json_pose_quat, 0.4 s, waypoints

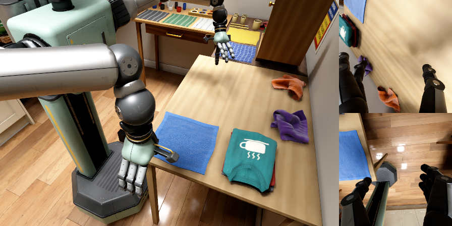R 480 -277 1006, -1 0 -100, 0 -100 0, 112, tips 0 -66 145, 23 64 147, 0 64 147, -23 64 147. L 520 498 933, 30 -49 -82, -43 70 -57, 126, tips 0 74 146, 23 -99 132, 0 -73 147, -23 -101 131. Base. Camera 659 -524 1508, -28 66 -70, 92 40 1
{"right": {"position": [0.480, -0.277, 1.006], "rotation": [0.001, -1.000, -0.001, 0.003], "gripper": 0.112, "thumb": [0.000, -0.066, 0.145], "index": [0.023, 0.064, 0.147], "middle": [0.000, 0.064, 0.147], "ring": [-0.023, 0.064, 0.147]}, "left": {"position": [0.520, 0.498, 0.933], "rotation": [0.082, -0.259, 0.918, -0.290], "gripper": 0.126, "thumb": [0.000, 0.074, 0.146], "index": [0.023, -0.099, 0.132], "middle": [0.000, -0.073, 0.147], "ring": [-0.023, -0.101, 0.131]}, "base": [0.000, 0.000, 0.000]}

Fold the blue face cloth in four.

{"right": {"gripper": 0.124, "thumb": [0.000, -0.073, 0.146], "index": [0.023, 0.090, 0.138], "middle": [0.000, 0.071, 0.148], "ring": [-0.023, 0.093, 0.137]}, "left": {"thumb": [0.000, 0.076, 0.145], "index": [0.023, -0.102, 0.129], "middle": [0.000, -0.074, 0.146], "ring": [-0.023, -0.102, 0.129]}}
